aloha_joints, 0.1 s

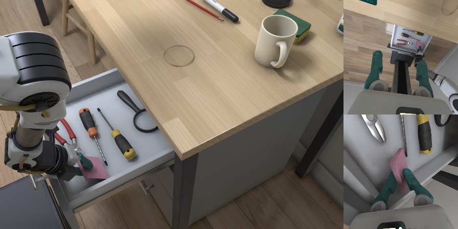R joints 0 110 20 91 15 -57 65, 336 -59 550, 54 0 -84, 84 0 54, 9. L joints 0 22 1 104 -1 54 1, 470 172 1012, 0 0 -100, 0 -100 0, 72. Torso joints 673. Camera 292 -545 1336, 32 52 -79, 86 -51 1
[0.002, 0.384, 0.020, 1.807, -0.010, 0.951, 0.022, 1.00, 0.004, 1.923, 0.356, 1.583, 0.255, -0.987, 1.138, 0.12, 0.673]

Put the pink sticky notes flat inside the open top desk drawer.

[0.002, 0.384, 0.020, 1.807, -0.010, 0.951, 0.023, 1.00, 0.001, 1.943, 0.354, 1.554, 0.250, -0.977, 1.140, 0.00, 0.673]
